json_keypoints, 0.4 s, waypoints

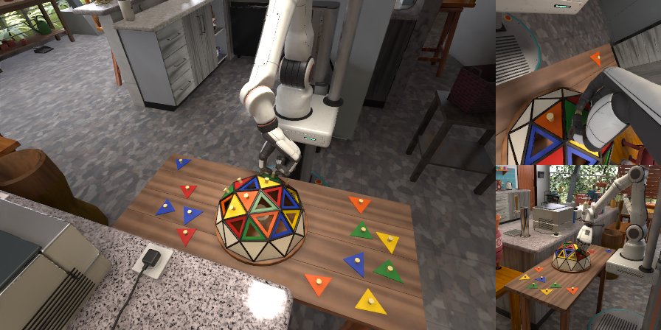R 431 27 146, 36 -17 -92, -38 87 -31, 1, tips 24 49 154, 26 80 157, 9 63 92, -14 60 82, -31 59 74. Base. Camera 1008 186 789, -65 -29 -70, -36 93 -4
{"arm": {"points": [387.5, 46.9, 255.8, 434.7, 17.6, 149.0, 426.8, 35.9, 142.5], "thumb": [24.1, 49.0, 154.4], "index": [25.8, 79.7, 157.2], "middle": [9.2, 62.9, 91.6], "ring": [-14.4, 59.6, 82.0], "little": [-30.8, 58.8, 73.8]}, "base": [0.0, 0.0, 0.000]}

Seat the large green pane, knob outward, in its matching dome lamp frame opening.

{"arm": {"points": [391.7, 46.9, 250.4, 438.9, 18.4, 143.4, 431.3, 35.8, 137.2], "thumb": [25.2, 51.9, 153.0], "index": [26.2, 75.9, 155.5], "middle": [9.1, 62.4, 92.3], "ring": [-14.7, 59.9, 82.0], "little": [-30.3, 58.8, 73.6]}, "base": [-0.1, 0.0, 0.000]}
